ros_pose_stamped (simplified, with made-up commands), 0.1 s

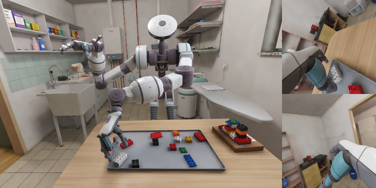R 567 -548 495, 82 20 -54, 45 -80 39, 119, tips 21 -14 152, 30 130 154, 6 130 155. L 889 -236 61, 22 42 -88, -90 43 -2, 57, tips 21 -5 153, 21 -111 155, 9 -54 93. Camera 1380 -53 482, -95 -12 -29, -11 99 -5
right_pose: {position: {x: 0.5672, y: -0.5477, z: 0.4949}, orientation: {x: 0.821, y: 0.308, z: 0.477, w: 0.059}}
right_gripper: {position: 0.1190}
right_thumb: {thumb_x: 0.0213, thumb_y: -0.0136, thumb_z: 0.1519}
right_index: {index_x: 0.0299, index_y: 0.1296, index_z: 0.1536}
right_middle: {middle_x: 0.0057, middle_y: 0.1303, middle_z: 0.1545}
left_pose: {position: {x: 0.8888, y: -0.2363, z: 0.0608}, orientation: {x: -0.518, y: 0.819, z: 0.121, w: 0.213}}
left_gripper: {position: 0.0573}
left_thumb: {thumb_x: 0.0214, thumb_y: -0.0049, thumb_z: 0.1532}
left_index: {index_x: 0.0214, index_y: -0.1109, index_z: 0.1548}
left_middle: {middle_x: 0.0089, middle_y: -0.0542, middle_z: 0.0925}

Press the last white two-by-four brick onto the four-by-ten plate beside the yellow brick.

right_pose: {position: {x: 0.5675, y: -0.5475, z: 0.4949}, orientation: {x: 0.821, y: 0.308, z: 0.477, w: 0.059}}
right_thumb: {thumb_x: 0.0212, thumb_y: -0.0135, thumb_z: 0.1519}
left_pose: {position: {x: 0.8889, y: -0.2364, z: 0.0437}, orientation: {x: -0.513, y: 0.823, z: 0.118, w: 0.212}}
left_gripper: {position: 0.0511}
left_thumb: {thumb_x: 0.0214, thumb_y: -0.0099, thumb_z: 0.1532}
left_index: {index_x: 0.0214, index_y: -0.1069, index_z: 0.1548}
left_middle: {middle_x: 0.0089, middle_y: -0.0542, middle_z: 0.0927}
